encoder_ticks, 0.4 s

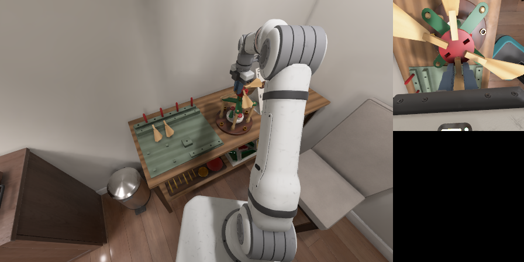R joints -3 37 80 -1 63 56, 678 28 264, 0 -1 -100, -80 -61 0, 16. Torso joints 532. Camera -2 159 776, 61 7 -79, 12 -99 0
2016,2466,2957,2041,2766,2682,16,532

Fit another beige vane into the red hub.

1988,2457,2936,2042,2779,2644,22,532
